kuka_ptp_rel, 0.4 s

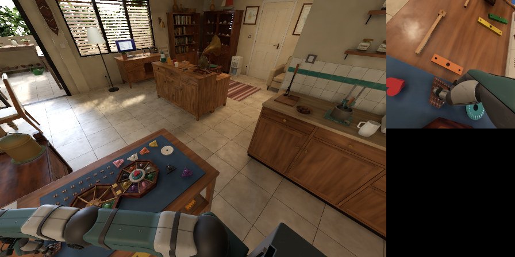R joints -41 81 26 76 -28, 547 425 889, -23 -58 -78, 26 73 -63, 0, tips 51 43 119, 21 48 121, 5 40 64. Torso joints 685. Base. Camera 2 113 1650, 57 -55 -61, -70 -72 0

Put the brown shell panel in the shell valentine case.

PTP_REL {A1 -0.01, A2 -1.70, A3 1.08, A4 0.61, A5 0.01}
